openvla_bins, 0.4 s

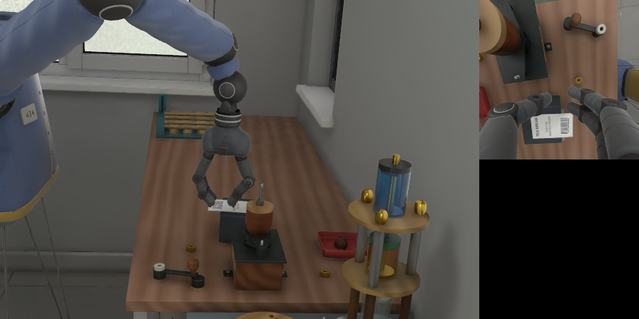R -41 89 1637, -8 95 31, -99 -11 10, 26, tips 0 -25 175, 15 24 177, -15 25 177. Base. Camera 737, 6 -95 -31

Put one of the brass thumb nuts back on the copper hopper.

83 173 140 130 98 119 56 128 128 128 128 128 128 128 128 128 128 128 128
